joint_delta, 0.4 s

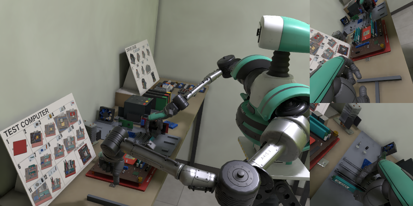R joints 60 85 -89 124 23 -53 86, 418 -345 874, 6 -1 -100, 95 -30 6, 13, tips 15 32 124, 24 61 125, 6 61 125, -10 40 66, -22 39 59. L joints 60 47 -54 81 98 -75 -56, 526 194 967, 0 0 -100, -18 98 0, 8, tips 18 -30 107, 18 -64 108, 7 -44 74, -10 -41 66, -22 -39 60. Torso joints 318. Base. Camera 434 1057 1565, -1 -94 -35, -99 -3 10

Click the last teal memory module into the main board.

R484483493482473508521501t500500500i500500500m500501500r500500500l500500500 L500500500500500500500499t501500499i500500500m500500500l500499500 B500500500
